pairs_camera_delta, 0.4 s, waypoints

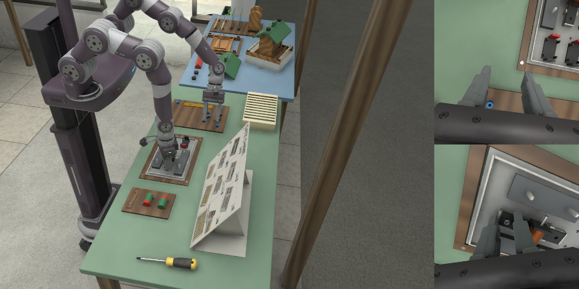R -208 82 1464, -4 75 66, -36 -63 69, 24. L -26 -122 1584, -11 95 29, -99 -14 9, 48. Base. Camera 1074, 5 -75 -66

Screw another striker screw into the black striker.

R: position x=-9 y=-18 z=-44 rotation rx=+0.8 ry=-14.4 rz=-13.1 grip=-1 | L: position x=+0 y=+0 z=+0 | base forward=+0 left=-1 turn_left=+0.0
